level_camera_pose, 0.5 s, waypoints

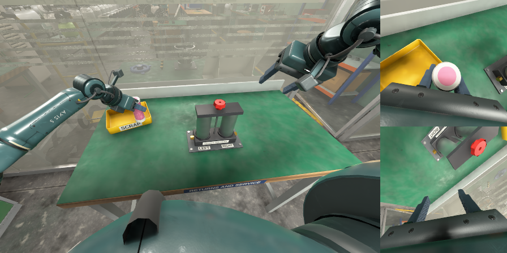R 256 198 380, -11 81 57, -92 -30 24, 70. L -219 355 475, 34 76 55, 86 -1 -51, 40. Base. Head -14 45. Camera 471, 0 70 71, 100 0 0
R564549345489581557408470524070 L445589369534576555586499449040 B500500500 E500500

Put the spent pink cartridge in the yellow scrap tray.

L437588384530576558589500454029
